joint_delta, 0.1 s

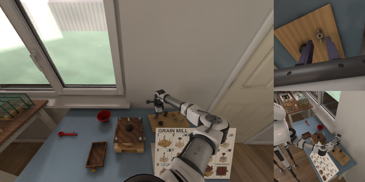R joints 45 89 -106 82 -88 74 -63, 815 -50 62, 0 0 -100, 98 18 0, 30. Torso joints 674. Base. Camera 256 16 720, 79 15 -60, 18 -98 0

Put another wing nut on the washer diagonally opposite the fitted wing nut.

R497494496494496495498500 B500500500
